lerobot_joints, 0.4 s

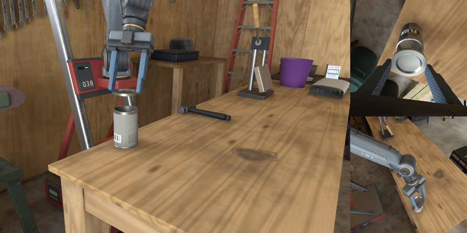R joints 39 26 85 -14 51 37, 615 -493 932, 13 -35 -93, 94 35 0, 75. Torso joints 458. Camera 1164 -1081 1101, -51 81 -30, 84 55 5
{"j1.pos": 39.2, "j2.pos": 26.1, "j3.pos": 85.0, "j4.pos": -14.0, "j5.pos": 50.5, "j6.pos": 37.4, "grip.pos": 59, "t1.pos": 458.4}

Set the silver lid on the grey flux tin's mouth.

{"j1.pos": 39.3, "j2.pos": 26.3, "j3.pos": 85.2, "j4.pos": -14.1, "j5.pos": 50.3, "j6.pos": 37.6, "grip.pos": 51, "t1.pos": 458.4}
